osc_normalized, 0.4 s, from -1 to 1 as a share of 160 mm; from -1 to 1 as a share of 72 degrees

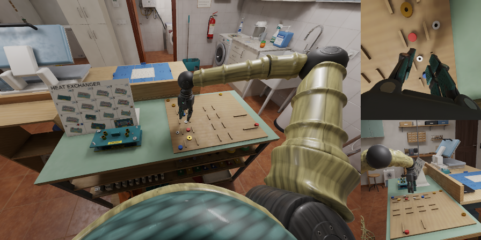R 621 -234 88, 0 -1 -100, 68 73 0, 36. Base. Head -19 46. Camera 126 -28 597, 66 -23 -71, -33 -94 0

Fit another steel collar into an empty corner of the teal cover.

[-0.003, 0.005, -0.108, 0.000, 0.000, 0.000, 0.55, 0.000, 0.000, 0.000, 0.000, 0.000]
